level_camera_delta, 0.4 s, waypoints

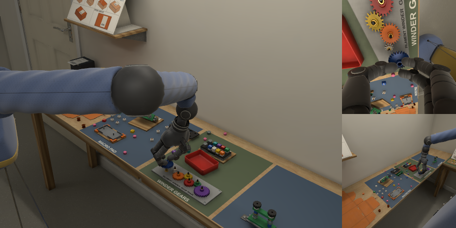R -11 845 1141, -28 95 14, -84 -17 -51, 5, tips 0 -15 159, 15 15 160, -15 9 159. Base. Camera 1699, 1 49 87, 100 -1 0

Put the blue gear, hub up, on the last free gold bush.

R499507501500500500495t500503498i500497499m500500500 B500500500
